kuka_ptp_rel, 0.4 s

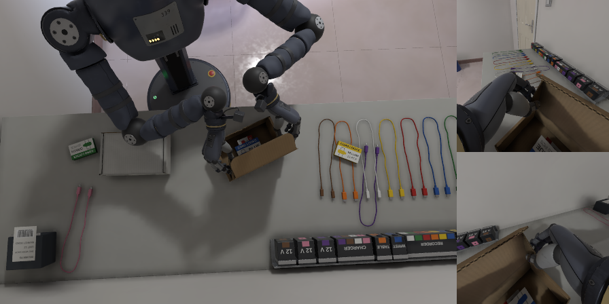R joints 48 1 -61 106 -16 -115 119, 558 23 979, 62 28 -74, 51 -85 10, 7, tips 16 37 125, 22 64 128, 4 53 125, -12 52 122, -28 52 109. L joints 46 46 -53 129 8 -101 126, 555 219 979, 63 -25 -74, -47 -87 -11, 7, tips 17 -37 124, 20 -64 127, 4 -54 126, -13 -53 122, -28 -53 109. Torso joints 665. Base. Camera 614 -19 1778, -12 7 -99, 41 91 1

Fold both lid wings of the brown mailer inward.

R: PTP_REL {A1 -1.20, A2 1.15, A3 -1.31, A4 2.27, A5 -1.77, A6 -0.34, A7 0.96}
R: GRIP(0.0)
R: SET_thumb({thumb_x 2.6, thumb_y 20.9, thumb_z -8.6})
R: SET_index({index_x -1.2, index_y -13.7, index_z -6.1})
R: SET_middle({middle_x 0.3, middle_y -4.4, middle_z -3.5})
R: SET_ring({ring_x 0.0, ring_y -1.0, ring_z 0.3})
R: SET_little({little_x 0.9, little_y -1.3, little_z 0.0})
L: PTP_REL {A1 -1.54, A2 1.40, A3 -0.89, A4 1.99, A5 -2.55, A6 0.45, A7 1.66}
L: GRIP(0.0)
L: SET_thumb({thumb_x 1.2, thumb_y -15.7, thumb_z -7.0})
L: SET_index({index_x -0.2, index_y 12.1, index_z -5.1})
L: SET_middle({middle_x 0.8, middle_y 3.5, middle_z -2.8})
